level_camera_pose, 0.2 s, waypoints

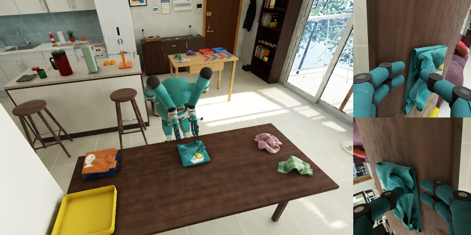R -28 913 1032, 19 61 -77, -4 79 61, 22, tips 0 -21 145, 12 19 147, -12 19 146. L 112 913 1067, 14 61 -78, 22 -79 -58, 22, tips 0 20 145, 12 -19 147, -12 -19 147. Base. Camera 959, -3 58 82, 100 5 0
R493728508519561423496579561022t500500500i500500500m500500500 L528728517514561422522421442022t500500500i500500500m500500500 B500500500

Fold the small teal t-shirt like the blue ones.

R493729507519561423496579561023i500501500 L528729516514561422522422442022 B503500500
